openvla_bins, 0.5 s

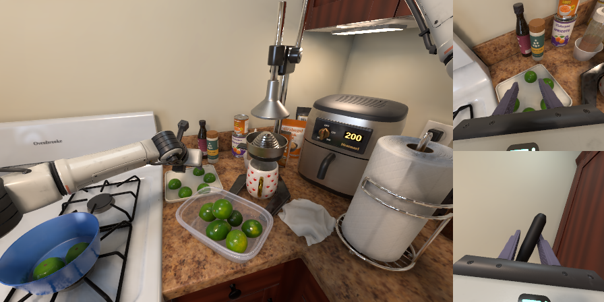R 194 -499 432, -27 -71 65, 96 -27 11, 44. L -132 56 699, 5 26 96, 100 6 -7, 55. Base. Head 0 29. Camera 1377, 0 -88 -48

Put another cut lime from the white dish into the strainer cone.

128 128 128 128 128 128 88 137 131 159 144 115 116 110 128 128 128 128 128
